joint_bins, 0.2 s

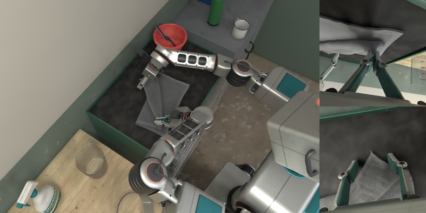R joints 101 -4 -89 32 -122 89 -3, 808 -28 21, 36 10 -93, 26 -97 -1, 78. L joints 122 17 -110 118 -147 107 -95, 584 106 50, 68 22 -70, -31 95 0, 3. Torso joints 241. Camera 241 485 1126, 32 -36 -88, -74 -67 0

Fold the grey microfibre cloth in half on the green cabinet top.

128 128 128 128 128 128 128 123 128 128 128 128 128 128 128 5 128
